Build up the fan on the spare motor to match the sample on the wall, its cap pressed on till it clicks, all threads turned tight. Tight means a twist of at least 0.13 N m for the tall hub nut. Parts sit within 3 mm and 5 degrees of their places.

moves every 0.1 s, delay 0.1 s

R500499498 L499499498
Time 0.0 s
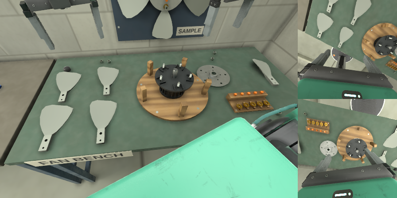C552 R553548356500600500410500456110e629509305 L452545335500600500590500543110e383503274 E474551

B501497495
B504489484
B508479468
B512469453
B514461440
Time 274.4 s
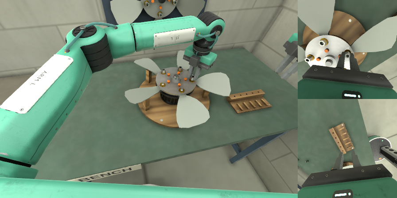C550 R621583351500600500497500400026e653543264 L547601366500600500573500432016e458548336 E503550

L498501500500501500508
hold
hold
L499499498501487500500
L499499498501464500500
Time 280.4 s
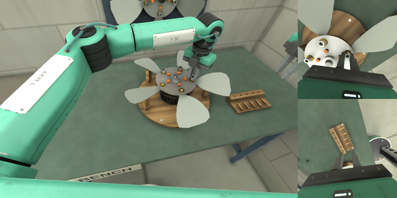C550 R621583351500600500497500400026e653543264 L546601366500600500572500431016e457548336 E503550

L499498500501500500510
L499498500501500500508
L499498500
L499499499500499500500
L499499499500486500500
L498499499500464500500
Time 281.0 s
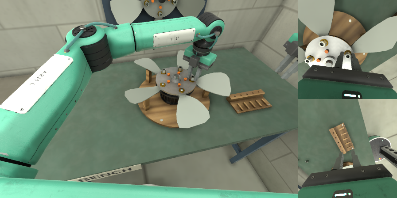C550 R621583351500600500497500400026e653543264 L547601367500600500573500432024e458547336 E503550

L498499499500446500500
L499498499500440500500
L499498499501439500500
L499499499501440500500
L499499499500439499500
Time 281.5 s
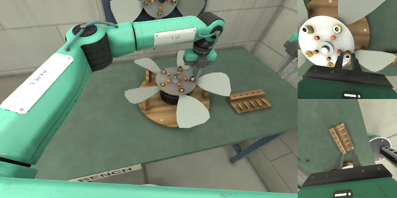C550 R621583351500600500497500400026e653543264 L546601367499600501598501522024e458546336 E503550

L499499498500439499500
L498499499500439500500
L498499499500440500500
L499499499501439500500
L499499499501439499500
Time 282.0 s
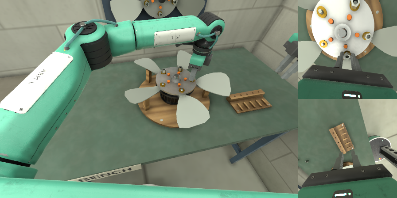C550 R621583351500600500497500400026e653543264 L546601367499600500525500597024e458545336 E503550

L499499498500440499500e502494499
L498499499500439499500
L499498499500440500500
L499499498500439500500
L499499499500439500500
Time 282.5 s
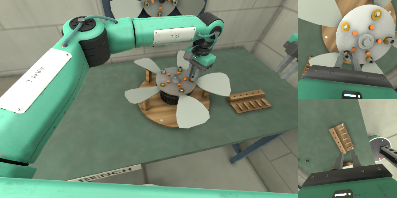C550 R621583351500600500497500400026e653543264 L546601367500600500426500568024e458542336 E503550

L499499499500439500500
L499498499500440500500
L499498499501440500500
L499499499501439500500
L499499498500439500500
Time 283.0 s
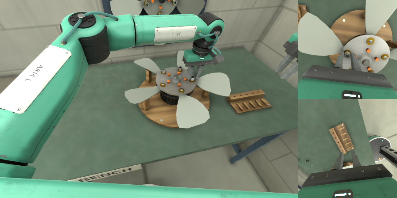C550 R621583351500600500497500400026e653543264 L546601367500600501406500465024e458539335 E503550

L499499498500439500500
L499499499500440500500
L499499499500453499476
L498499499500475499500
hold
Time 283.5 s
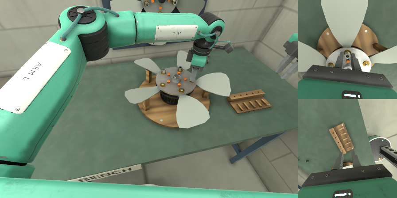C550 R621583351500600500497500400026e653543264 L546601366500600500475500403017e458537335 E503550

hold
L498499499500514500500
L498499499500537500500
L498499499500554500500
L498499499500559500500
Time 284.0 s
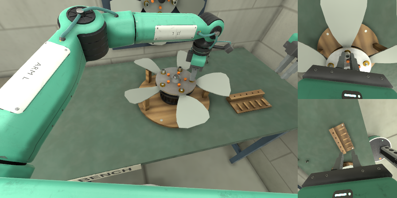C550 R621583351500600500497500400026e652543264 L546601366500600500446500416016e458538335 E503550

L498499499500560500500
L498499499500561500500
L498499499500561500500
L498499499501560500500
L498499499501560500500
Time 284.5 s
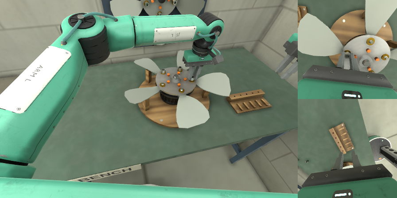C550 R621583351500600500497500400026e652543264 L546601366500600500400500508016e457542336 E503550

L498499499500561501500
L498498499500561501500
L498498499500561500500
L498498499500561500500
L498498499500561500500
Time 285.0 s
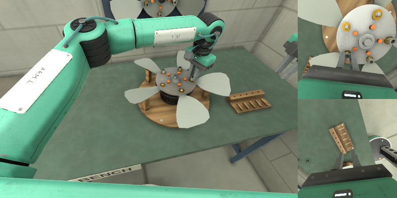C550 R621583351500600500497500400026e652543264 L546601366500600500461500592016e458544336 E503550

L498498500500561500500
L498498500500561500500
L498498500500560500500
L498498500500560500500
L498498500500560500500
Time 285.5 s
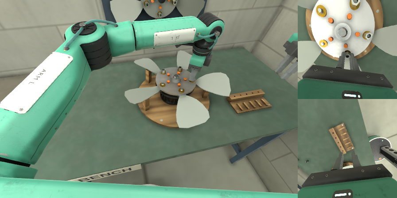C550 R621583351500600500497500400026e653543264 L547602366500600500564500577016e457546336 E503550

L498498500500561500500
L498498500500561500500
L498498500500561500500
L498498500500560500500
L498498500501561500500
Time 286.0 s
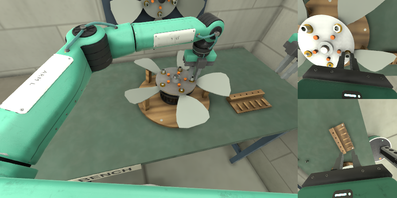C550 R621583351500600500497500400026e653543264 L546602366500600500598500479016e457548336 E503550

L498498500501548500500
L498498500500525500500
hold
hold
hold
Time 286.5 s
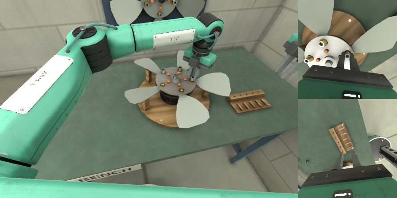C550 R621583351500600500497500400026e653543264 L546602366500600500572500431016e457548336 E503550

L498498500501500500510
L498498500501500500508
hold
hold
L500499498500486500500
